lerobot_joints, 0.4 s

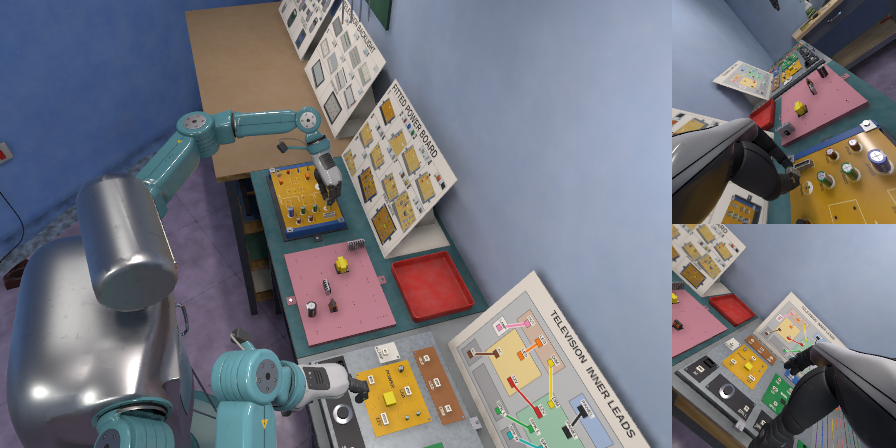R joints 137 65 -73 130 98 -102 65, 403 -252 1120, 0 0 -100, 100 0 0, 96, tips 15 -12 123, 21 106 124, 4 106 125. L joints 106 60 -89 71 126 -73 -63, 583 348 929, 2 -6 -100, -35 93 -6, 1, tips 15 -34 124, 16 -57 125, 7 -44 63. Torso joints 195. Base. Camera 318 -536 1916, 20 61 -76, 96 -28 3
{"right_j1.pos": 137.4, "right_j2.pos": 65.2, "right_j3.pos": -73.0, "right_j4.pos": 129.9, "right_j5.pos": 98.2, "right_j6.pos": -101.6, "right_j7.pos": 65.3, "right_grip.pos": 100, "right_thumb_x.pos": 15.0, "right_thumb_y.pos": -12.0, "right_thumb_z.pos": 123.1, "right_index_x.pos": 21.2, "right_index_y.pos": 105.6, "right_index_z.pos": 124.3, "right_middle_x.pos": 4.0, "right_middle_y.pos": 106.3, "right_middle_z.pos": 125.3, "left_j1.pos": 106.1, "left_j2.pos": 60.0, "left_j3.pos": -89.1, "left_j4.pos": 71.0, "left_j5.pos": 125.8, "left_j6.pos": -72.9, "left_j7.pos": -62.7, "left_grip.pos": 1, "left_thumb_x.pos": 15.3, "left_thumb_y.pos": -34.4, "left_thumb_z.pos": 123.9, "left_index_x.pos": 16.2, "left_index_y.pos": -57.0, "left_index_z.pos": 125.2, "left_middle_x.pos": 6.9, "left_middle_y.pos": -44.2, "left_middle_z.pos": 62.7, "t1.pos": 194.5, "forward.pos": 0.0, "left.pos": 0.0, "turn_left.pos": 0.0}

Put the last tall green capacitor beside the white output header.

{"right_j1.pos": 137.4, "right_j2.pos": 65.1, "right_j3.pos": -73.1, "right_j4.pos": 129.9, "right_j5.pos": 98.2, "right_j6.pos": -101.7, "right_j7.pos": 65.3, "right_grip.pos": 100, "right_thumb_x.pos": 15.0, "right_thumb_y.pos": -12.0, "right_thumb_z.pos": 123.1, "right_index_x.pos": 21.2, "right_index_y.pos": 105.6, "right_index_z.pos": 124.3, "right_middle_x.pos": 4.0, "right_middle_y.pos": 106.3, "right_middle_z.pos": 125.3, "left_j1.pos": 103.3, "left_j2.pos": 59.0, "left_j3.pos": -88.6, "left_j4.pos": 67.5, "left_j5.pos": 126.3, "left_j6.pos": -74.3, "left_j7.pos": -68.5, "left_grip.pos": 0, "left_thumb_x.pos": 16.3, "left_thumb_y.pos": -46.1, "left_thumb_z.pos": 120.3, "left_index_x.pos": 18.0, "left_index_y.pos": -45.5, "left_index_z.pos": 121.3, "left_middle_x.pos": 6.8, "left_middle_y.pos": -44.2, "left_middle_z.pos": 62.6, "t1.pos": 194.5, "forward.pos": -0.1, "left.pos": 0.1, "turn_left.pos": 0.0}
